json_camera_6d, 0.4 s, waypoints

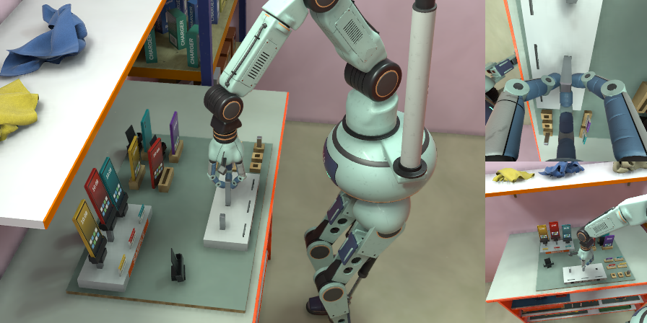R -38 54 1692, 3 77 63, -82 -34 46, 13, tips 0 -14 146, 12 7 146, -13 8 147. Base. Camera 1231, 0 -77 -63
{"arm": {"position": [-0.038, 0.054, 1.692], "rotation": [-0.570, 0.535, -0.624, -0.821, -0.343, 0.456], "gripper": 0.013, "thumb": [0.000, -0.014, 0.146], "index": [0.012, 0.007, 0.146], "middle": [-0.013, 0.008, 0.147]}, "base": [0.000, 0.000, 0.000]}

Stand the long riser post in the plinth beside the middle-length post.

{"arm": {"position": [-0.039, 0.059, 1.696], "rotation": [-0.570, 0.535, -0.624, -0.821, -0.343, 0.456], "gripper": 0.000, "thumb": [0.000, -0.008, 0.144], "index": [0.006, 0.000, 0.142], "middle": [-0.013, 0.008, 0.147]}, "base": [0.000, 0.000, 0.000]}
